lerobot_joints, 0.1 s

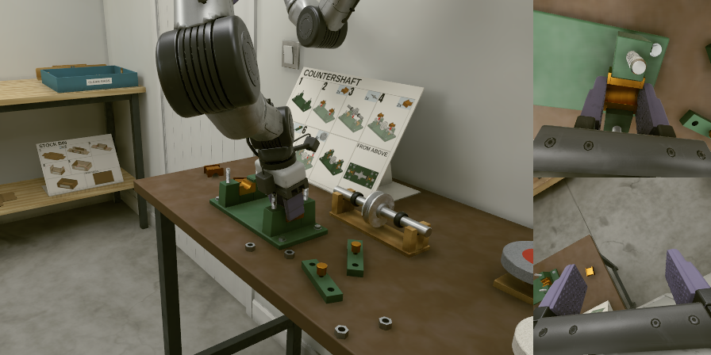R joints 35 1 8 94 48 -108 127, 593 -162 455, 25 72 -64, 94 -34 -1, 94. L joints -37 17 -43 107 -4 -59 134, 25 51 58, 0 -25 -97, -100 0 0, 36. Torso joints 753. Base. Camera -651 594 437, 76 -55 -34, -58 -81 2
{"right_j1.pos": 35.3, "right_j2.pos": 0.7, "right_j3.pos": 7.7, "right_j4.pos": 94.5, "right_j5.pos": 47.7, "right_j6.pos": -108.2, "right_j7.pos": 127.5, "right_grip.pos": 100, "left_j1.pos": -37.3, "left_j2.pos": 16.7, "left_j3.pos": -42.7, "left_j4.pos": 107.4, "left_j5.pos": -3.9, "left_j6.pos": -59.1, "left_j7.pos": 134.1, "left_grip.pos": 38, "t1.pos": 752.6, "forward.pos": 0.0, "left.pos": 0.0, "turn_left.pos": 0.0}

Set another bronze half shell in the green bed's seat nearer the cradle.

{"right_j1.pos": 35.3, "right_j2.pos": 0.8, "right_j3.pos": 7.7, "right_j4.pos": 94.5, "right_j5.pos": 47.7, "right_j6.pos": -108.2, "right_j7.pos": 127.5, "right_grip.pos": 100, "left_j1.pos": -37.2, "left_j2.pos": 16.6, "left_j3.pos": -42.7, "left_j4.pos": 107.1, "left_j5.pos": -3.8, "left_j6.pos": -59.0, "left_j7.pos": 134.0, "left_grip.pos": 50, "t1.pos": 752.7, "forward.pos": 0.0, "left.pos": 0.0, "turn_left.pos": 0.0}
